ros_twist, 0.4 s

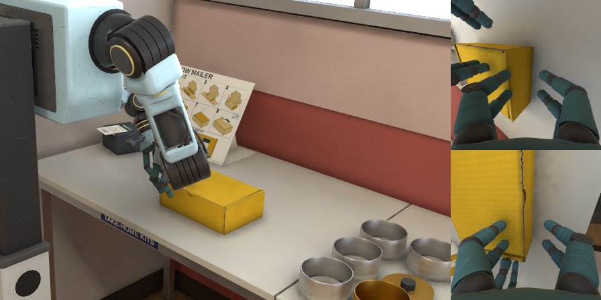R 407 7 866, 26 -1 -97, -96 1 -26, 57, tips 18 -38 131, 19 36 131, -19 36 131, -19 -37 131. L 467 105 853, -1 -59 -81, 1 81 -59, 42, tips 19 28 131, 19 -31 131, -19 -31 131, -19 28 131. Base. Camera -642 -1048 1520, 72 60 -35, 66 -75 6

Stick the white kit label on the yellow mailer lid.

right_twist: {linear: {x: 0.087, y: -0.149, z: 0.064}, angular: {x: 0.01, y: 0.02, z: 0.00}}
right_gripper: {position: 0.061}
right_thumb: {thumb_x: 0.000, thumb_y: 0.005, thumb_z: 0.000}
right_index: {index_x: 0.000, index_y: 0.003, index_z: 0.000}
right_middle: {middle_x: 0.000, middle_y: 0.000, middle_z: 0.000}
right_ring: {ring_x: 0.000, ring_y: 0.000, ring_z: 0.000}
left_twist: {linear: {x: 0.009, y: 0.078, z: 0.085}, angular: {x: 0.45, y: -0.45, z: -0.33}}
left_gripper: {position: 0.022}
left_thumb: {thumb_x: 0.000, thumb_y: -0.014, thumb_z: 0.001}
left_index: {index_x: 0.000, index_y: 0.012, index_z: 0.000}
left_middle: {middle_x: 0.000, middle_y: 0.013, middle_z: 0.000}
left_ring: {ring_x: 0.000, ring_y: -0.016, ring_z: 0.000}
cmd_vel: {linear: {x: 0.000, y: 0.000}, angular: {z: 0.000}}
